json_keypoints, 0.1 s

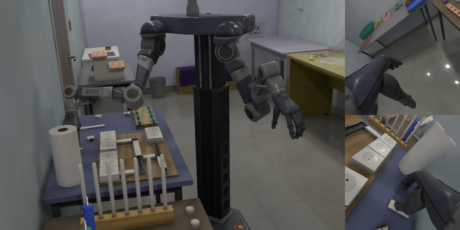R 527 -343 85, 0 1 -100, 74 68 0, 37, tips 15 21 124, 24 73 126, 6 73 125, -10 40 66, -22 39 59. L 268 538 215, 0 0 -100, -50 -87 0, 96, tips 15 12 123, 21 -106 124, 4 -106 125, -13 -107 122, -28 -104 102. Base. Camera 1607 1015 772, -76 -56 -33, -58 81 -6
{"right": {"points": [526.9, -343.6, 205.2, 505.8, -362.2, 85.1, 547.8, -323.5, 85.3], "thumb": [15.3, 20.9, 124.4], "index": [23.5, 72.7, 125.6], "middle": [6.1, 73.2, 125.3], "ring": [-9.8, 40.1, 65.8], "little": [-21.6, 38.7, 59.2]}, "left": {"points": [267.8, 537.7, 335.4, 239.1, 487.7, 215.2, 296.6, 588.4, 215.6], "thumb": [15.1, 12.1, 123.1], "index": [21.1, -105.7, 124.2], "middle": [4.0, -106.2, 125.3], "ring": [-12.5, -106.9, 121.5], "little": [-28.1, -104.4, 102.2]}, "base": [0.0, 0.0, 0.000]}

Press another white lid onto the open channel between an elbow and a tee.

{"right": {"points": [548.2, -382.6, 196.6, 527.1, -401.7, 76.6, 569.5, -363.7, 76.6], "thumb": [15.3, 21.2, 124.4], "index": [23.5, 72.7, 125.7], "middle": [6.1, 73.0, 125.2], "ring": [-9.9, 40.2, 65.4], "little": [-20.6, 38.9, 59.3]}, "left": {"points": [267.9, 537.5, 335.4, 239.2, 487.5, 215.3, 296.7, 588.2, 215.6]}, "base": [0.0, 0.1, 0.000]}
